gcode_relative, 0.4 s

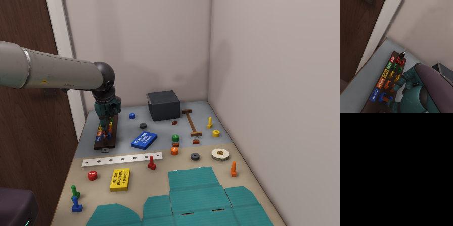R 251 414 67, -7 -1 -100, -27 96 1, 9, tips 15 30 124, 15 64 125, 6 43 74, -9 40 66, -22 39 59. Base. Camera 605 -289 483, -16 88 -45, 99 17 -3

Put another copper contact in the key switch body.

G91 G1 X0.6 Y-0.5 Z-8.2 A0.3 B-0.4 C0.7 S4.2
M100 (thumb) 0.1 2.3 0.6
M100 (index) 0.2 -2.1 0.7
M100 (middle) 0.1 0.4 -0.5
